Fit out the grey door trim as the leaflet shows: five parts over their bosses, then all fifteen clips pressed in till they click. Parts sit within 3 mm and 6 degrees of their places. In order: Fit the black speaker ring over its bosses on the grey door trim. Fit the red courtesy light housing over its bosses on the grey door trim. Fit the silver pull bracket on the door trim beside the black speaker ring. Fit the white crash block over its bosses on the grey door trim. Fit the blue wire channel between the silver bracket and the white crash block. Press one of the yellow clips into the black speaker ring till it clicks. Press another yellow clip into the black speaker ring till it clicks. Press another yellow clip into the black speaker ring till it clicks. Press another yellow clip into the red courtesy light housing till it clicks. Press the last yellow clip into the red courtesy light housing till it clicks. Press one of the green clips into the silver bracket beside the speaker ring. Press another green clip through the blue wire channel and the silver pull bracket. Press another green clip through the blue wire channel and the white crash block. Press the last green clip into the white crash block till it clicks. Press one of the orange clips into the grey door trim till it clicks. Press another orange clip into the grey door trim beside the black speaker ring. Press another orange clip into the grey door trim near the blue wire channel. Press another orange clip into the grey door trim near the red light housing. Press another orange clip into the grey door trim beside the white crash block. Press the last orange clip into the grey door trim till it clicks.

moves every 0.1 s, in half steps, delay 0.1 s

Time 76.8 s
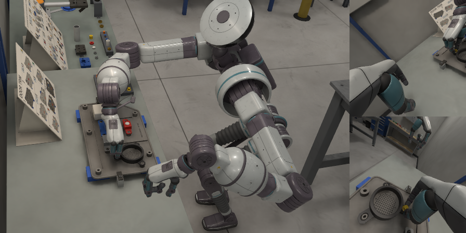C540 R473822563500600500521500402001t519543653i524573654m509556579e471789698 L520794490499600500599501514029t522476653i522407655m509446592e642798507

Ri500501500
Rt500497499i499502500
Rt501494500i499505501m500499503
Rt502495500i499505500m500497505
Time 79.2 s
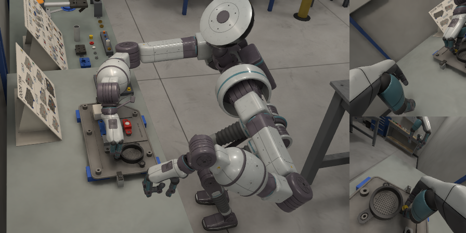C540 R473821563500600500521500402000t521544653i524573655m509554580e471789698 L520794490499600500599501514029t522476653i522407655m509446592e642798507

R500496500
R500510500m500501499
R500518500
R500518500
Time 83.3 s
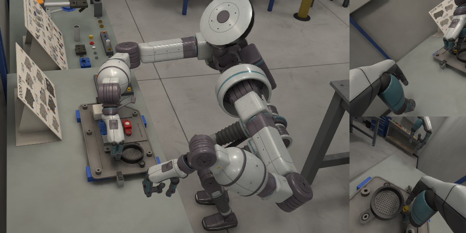C540 R474822563500600500521500402012t521535653i523581655m508554593e471789698 L520794490499600500599501514029t522476653i522407655m509446592e642798507

R503502500i501494500
Rt501504500i501494500
Rt501504500i501494500
Rt500504500i500494500
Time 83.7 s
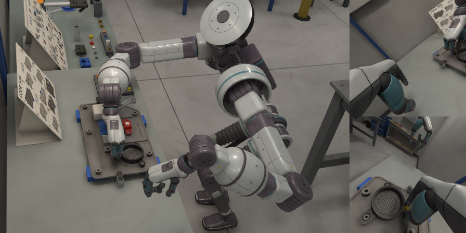C540 R474822564500600500521500402003t521541653i524574655m508554593e471790699 L520794490499600500599501514029t522476653i522407655m509446592e642798507

Rt500500499i500497499
Rt500503499i501494498m500500499
Rt501507498i502492497m500499496
hold
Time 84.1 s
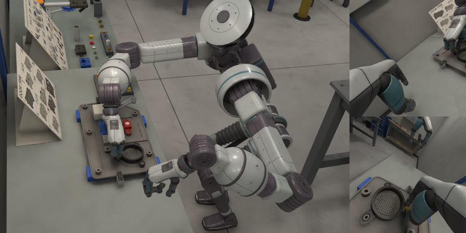C540 R474822563500600500521500402002t521541653i524572655m508554592e471790698 L520794490499600500599501514029t522476653i522407655m509446592e642798507

Rt501509498i502490497m500500496
R500506500t501515495i502483494m500500496
R500512500t502521493i503478491m500500496
R500520500i503478491m500500496
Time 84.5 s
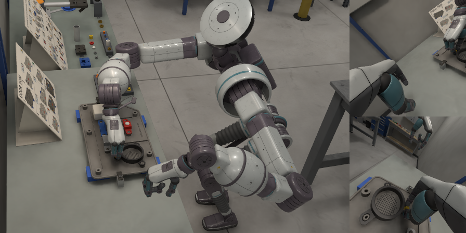C540 R474823563500600500521500402000t521543653i524571655m508554586e471790698 L520794490499600500599501514029t522476653i522407655m509446592e642798507

R498530501t503521493m500500496
R498530501m500500496
Ri504479492m500500496
hold
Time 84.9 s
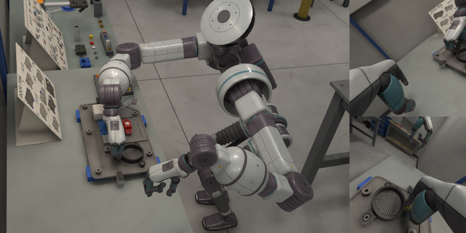C540 R475824563499600499521499402000t521543653i524570654m508554581e471791699 L521793490499600500599501514029t522476653i522407655m509446592e642797507

Rm500501498
R498524501
R496512501
R496500501
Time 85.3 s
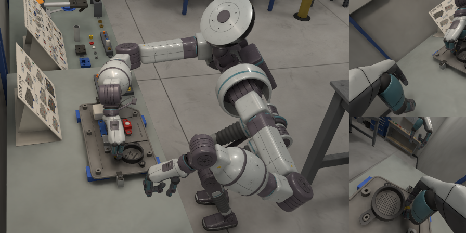C540 R474823563500600499521500402000t521543653i526570655m508555579e471791699 L521793490499600500599501514029t522476653i522407655m509446592e642798507

R496492501
R497490500
R498490501
hold
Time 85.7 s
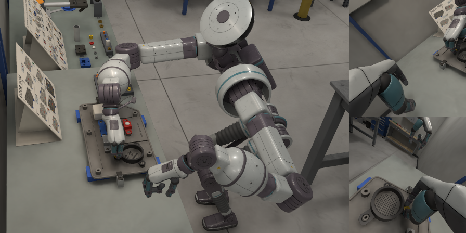C540 R474822563500600500521500402000t521543653i526570655m508555579e471790698 L520794490499600500599501514029t522476653i522407655m509446592e642798507

hold
hold
R498504501t502510497i501489496
R498508501t501500500i500499500
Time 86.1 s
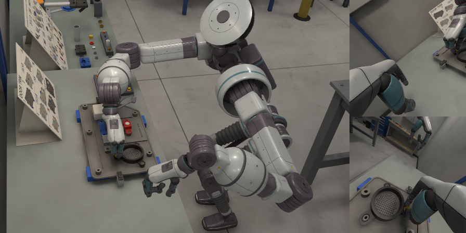C540 R474822563500600500521500402000t520543653i526570655m508555579e471790698 L520794490499600500599501514029t522476653i522407655m509446592e642798507

R498508501t500499500i500501500
R498504501
R496494501t499500500i500500499
R496488501t500499500i500501500e498488504
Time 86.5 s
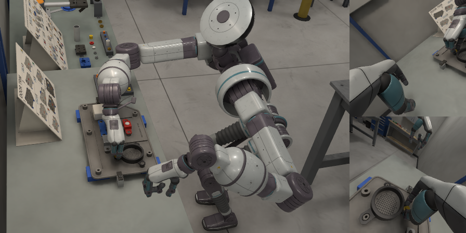C540 R474822564500600500521500402002t521541653i526573655m508555579e471790698 L520794490499600500599501514029t522476653i522407655m509446592e642798507

R497484502t500497500i500502500e497484500
R498484501
R500488500t500499499i500501499
Rt500501500i499502500m500499504
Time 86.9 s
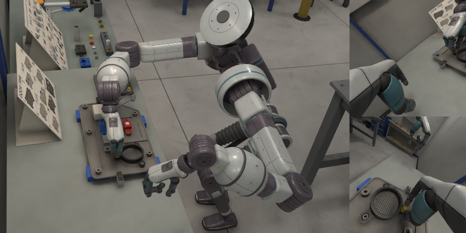C540 R473819564500600500521500402006t521539653i526575655m508555579e471788698 L520794490499600500599501514029t522476653i522407655m509446592e642798507

Rt501500500i498502500m500500507
Rm500500507
Rt501501500i499499500m500500510
Rt500504500i500495500
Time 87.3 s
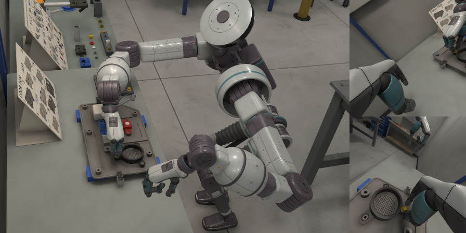C540 R473819564500600500521500402006t521539653i524577655m509554588e471788698 L520794490499600500599501514029t522476653i522407655m509446592e642798507

hold
Rt500504500i500495500
Rt500503500i500495500
Rt500503500i500495500
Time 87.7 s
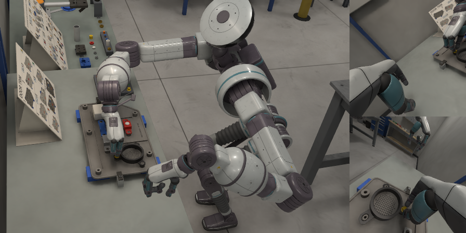C540 R473819564500600500521500402000t521544653i524571655m508554593e471788698 L520794490499600500599501514029t522476653i522407655m509446592e642798507

Rt500503500i501495500
Rt500503500i501496500
Rt500503501
Rt500503500
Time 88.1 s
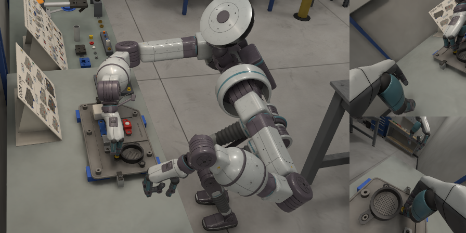C540 R473819564500600500521500402000t522547653i525566656m508554593e471788698 L520794490499600500599501514029t522476653i522407655m509446592e642798507

Rt500505500
Rt500506498i500493498m500500499
R500502500t500506498i501492498m500499496
R500510500t500502499i500497499
